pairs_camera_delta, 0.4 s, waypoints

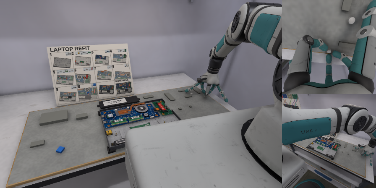R 392 4 964, -5 85 52, 39 -46 79, 21, tips 0 -19 132, 112 -36 130, 11 15 133, -12 15 132, -113 -36 129. Base. Camera 501, 5 -85 -52

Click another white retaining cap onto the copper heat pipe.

grip=-13 thumb thumb_x=+0 thumb_y=+7 thumb_z=+0 index index_x=+2 index_y=+0 index_z=-2 middle middle_x=-5 middle_y=-6 middle_z=+0 ring ring_x=+5 ring_y=-6 ring_z=+0 little little_x=+0 little_y=+0 little_z=+0 | base forward=+0 left=+0 turn_left=+0.0
